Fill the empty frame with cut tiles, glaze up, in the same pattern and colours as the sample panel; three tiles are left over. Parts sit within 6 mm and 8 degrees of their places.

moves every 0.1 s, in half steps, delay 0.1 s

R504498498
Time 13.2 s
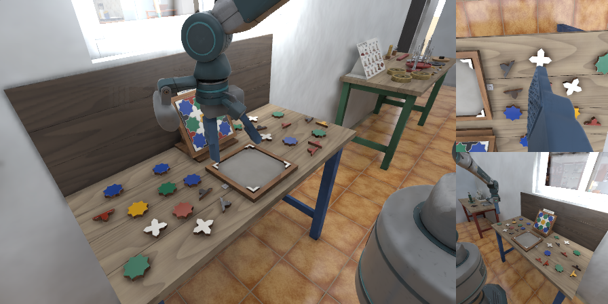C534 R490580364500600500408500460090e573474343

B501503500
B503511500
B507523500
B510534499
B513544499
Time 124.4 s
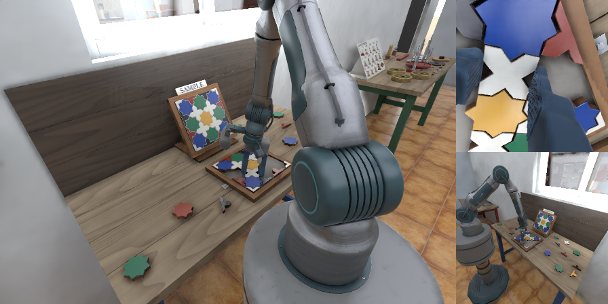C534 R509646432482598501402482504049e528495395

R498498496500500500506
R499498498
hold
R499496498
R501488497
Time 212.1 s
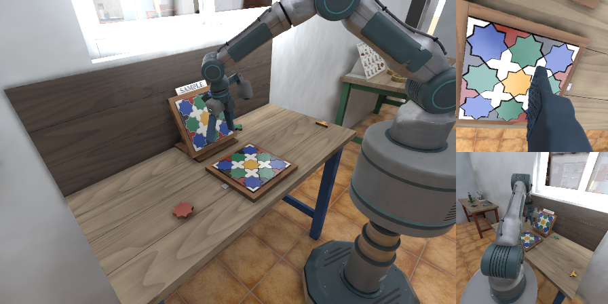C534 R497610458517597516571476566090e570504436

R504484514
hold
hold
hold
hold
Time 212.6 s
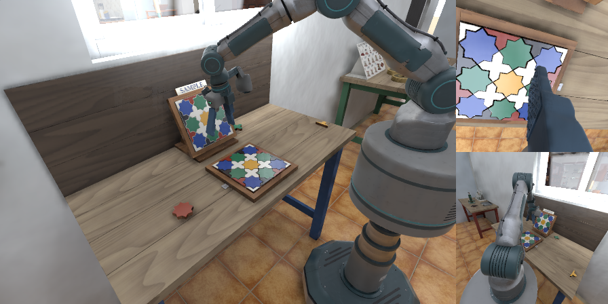C534 R497608461518597517571476566090e571504436

hold
hold
hold
hold
hold
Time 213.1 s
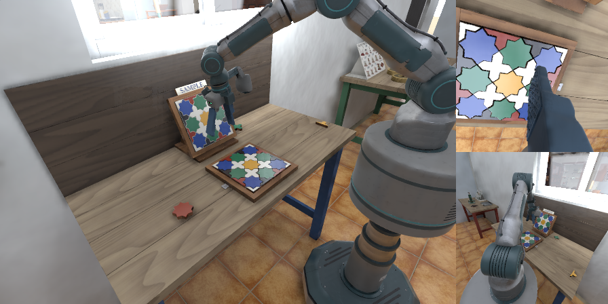C534 R497608461518597517571476566090e571504436

hold
hold
hold
hold
hold
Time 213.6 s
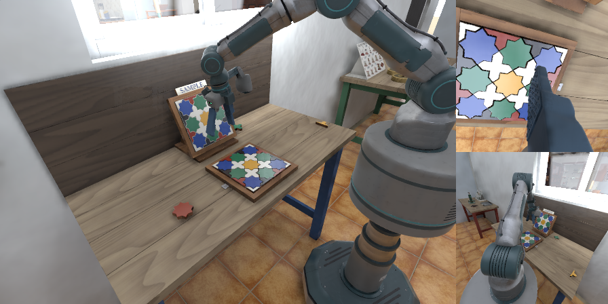C534 R497608461518597517571476566090e571504436

done
